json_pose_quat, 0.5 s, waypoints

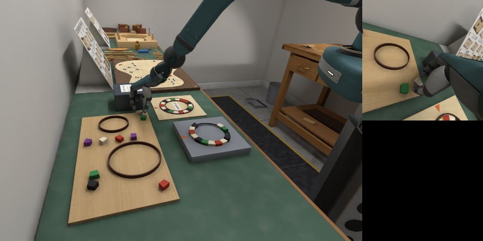R 730 109 38, 2 18 -98, 99 -10 0, 17, tips 15 24 124, 15 69 125, 6 43 74. Base. Camera 376 767 429, 23 -83 -51, -95 -31 6
{"arm": {"position": [0.730, 0.109, 0.038], "rotation": [0.060, -0.740, -0.667, -0.065], "gripper": 0.017, "thumb": [0.015, 0.024, 0.124], "index": [0.015, 0.069, 0.125], "middle": [0.006, 0.043, 0.074]}, "base": [0.000, 0.000, 0.000]}

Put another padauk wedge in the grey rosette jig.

{"arm": {"position": [0.730, 0.109, 0.031], "rotation": [0.059, -0.740, -0.667, -0.066], "gripper": 0.010, "thumb": [0.015, 0.029, 0.124], "index": [0.015, 0.065, 0.125]}}
